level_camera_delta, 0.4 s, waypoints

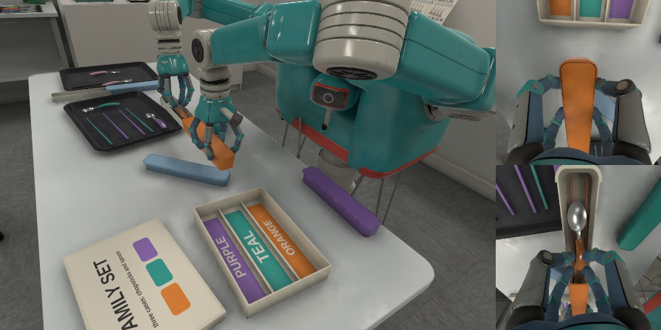R -174 342 782, 9 98 -15, 96 -13 -23, 20, tips 0 -16 121, 17 0 122, 0 18 122, -18 0 122. L -51 356 579, 1 100 1, -24 1 -97, 57, tips 0 35 123, 35 0 122, 0 -35 122, -35 0 122. Base. Camera 455, 3 57 82, 100 -6 0

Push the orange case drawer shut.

R498491504501500500508t500495501i504500501m500503501r498500500 L500500500500500501486t500474490i462498481m502538482r538498482 B500500500
